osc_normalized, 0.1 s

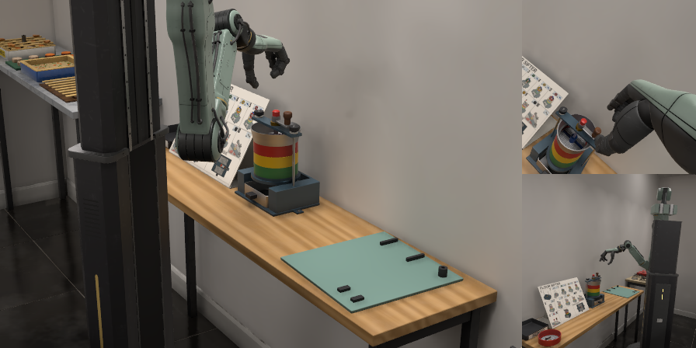R 22 498 404, -2 34 -94, 32 89 32, 53, tips 22 20 148, 24 106 154, 6 78 140, -15 61 127. Base. Camera 987 -1582 966, -40 85 -35, 91 42 0

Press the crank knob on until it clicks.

[0.000, 0.000, 0.000, 0.000, 0.000, 0.000, -0.97, -0.004, -0.017, -0.003, -0.003, -0.003, 0.007, 0.000, 0.012, 0.000, 0.007, 0.018, -0.005, 0.000, 0.000, 0.000]
